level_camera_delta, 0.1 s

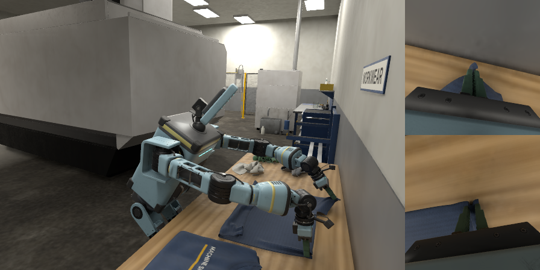R 415 634 880, 13 99 -7, -41 -1 -91, 14. L 704 583 1268, 59 77 -26, -41 0 -91, 3. Base. Camera 1449, 0 20 98, 100 -2 0

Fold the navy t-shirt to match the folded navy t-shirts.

R501505502500500500493 L501501500500500500497 B500500500
